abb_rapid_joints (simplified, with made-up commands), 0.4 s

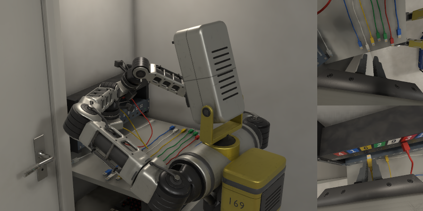R joints 90 32 -62 87 61 -89 41, 608 -153 213, 63 8 -77, 12 -99 0, 13. L joints 116 8 -107 76 117 -84 -50, 469 -2 124, 1 0 -100, -92 39 -1, 18. Torso joints 324. Base. Camera -525 983 832, 58 -73 -37, -78 -63 0
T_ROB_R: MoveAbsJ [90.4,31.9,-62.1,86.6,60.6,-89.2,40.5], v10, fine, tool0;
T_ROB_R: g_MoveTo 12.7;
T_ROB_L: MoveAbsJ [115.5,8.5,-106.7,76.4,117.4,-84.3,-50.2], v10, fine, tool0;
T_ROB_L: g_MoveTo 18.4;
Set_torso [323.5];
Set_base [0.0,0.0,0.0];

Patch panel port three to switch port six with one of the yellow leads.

T_ROB_R: MoveAbsJ [90.2,31.5,-62.2,85.8,60.0,-88.2,39.8], v20, fine, tool0;
T_ROB_R: g_MoveTo 0.0;
T_ROB_L: g_MoveTo 17.9;
Set_base [0.1,0.0,0.0];
